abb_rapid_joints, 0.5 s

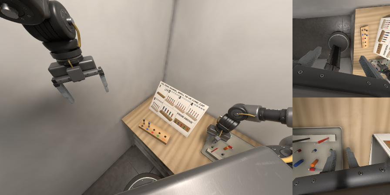R joints 46 82 -87 107 -55 -9 -23, 267 -516 96, -10 11 -99, 73 69 1, 29. L joints 138 18 -110 110 -68 46 -163, 431 119 543, -8 -2 -100, 25 -97 0, 110. Torso joints 895. Base. Camera 128 -20 792, 67 -17 -72, -24 -97 0
T_ROB_R: MoveAbsJ [45.7,82.0,-87.2,107.5,-54.6,-9.1,-23.2], vmax, fine, tool0;
T_ROB_R: g_MoveTo 28.7;
T_ROB_L: MoveAbsJ [138.0,17.5,-110.3,109.5,-68.1,46.1,-163.2], vmax, fine, tool0;
T_ROB_L: g_MoveTo 110.0;
Set_torso [895.4];
Set_base [0.0,0.0,0.0];

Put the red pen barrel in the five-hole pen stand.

T_ROB_R: MoveAbsJ [37.2,91.4,-92.6,104.2,-30.3,-12.4,-68.1], vmax, fine, tool0;
